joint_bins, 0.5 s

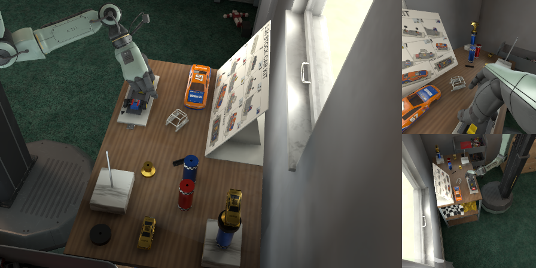R joints -36 -7 110 -41 -88 110, 502 123 878, 42 18 -89, 36 -93 -2, 43, tips 19 14 149, 19 99 150, 8 53 89, -13 49 80. Torso joints 734. Camera 760 -844 1850, -5 63 -77, 98 18 9

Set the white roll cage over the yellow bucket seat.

168 143 124 159 141 21 95 128 128 128 128 128 128 128 128 128 128 128 128 128
